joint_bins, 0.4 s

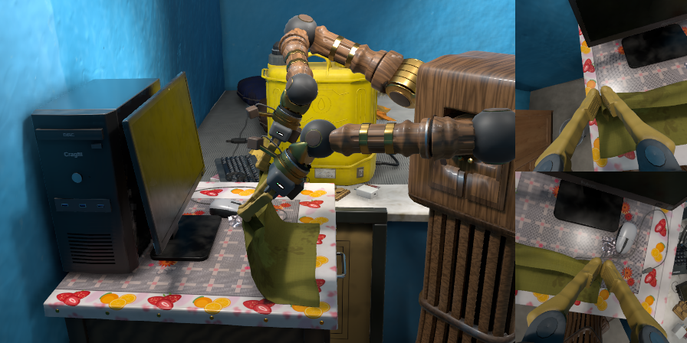R joints 141 59 38 126 -103 -78 108, 433 -364 180, 32 -33 -89, -72 -69 0, 1. L joints 97 -7 80 57 82 44 -152, 621 -179 180, 50 -48 -72, -69 -73 0, 1. Torso joints 323. Camera 1169 595 645, -56 -74 -37, -79 61 -4

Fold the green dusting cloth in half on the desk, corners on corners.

129 129 127 128 128 128 127 0 128 128 128 128 128 128 128 0 128
